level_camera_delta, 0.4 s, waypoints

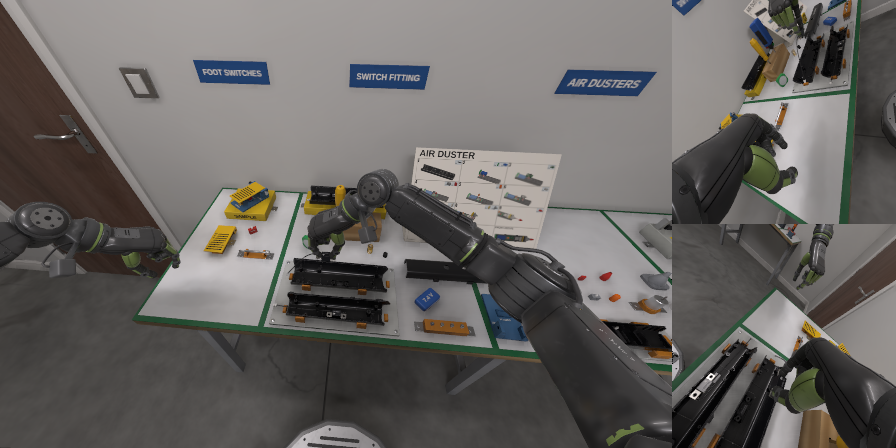R -24 485 385, 0 100 1, -100 0 7, 8, tips 15 31 124, 15 63 125, 7 45 63, -10 42 56, -22 41 51. L -409 496 348, 0 100 -1, -81 0 -59, 18, tips 15 -24 124, 15 -70 125, 6 -43 74, -10 -40 66, -22 -39 60. Base. Camera 636, 0 70 71, 100 0 0

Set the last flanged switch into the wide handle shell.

R521564498500500500492t501513496i502488496m500500500r500500500l500500500 L501500500500500500501t500501500i500500500m500500500r500500500l500500500 B500500500
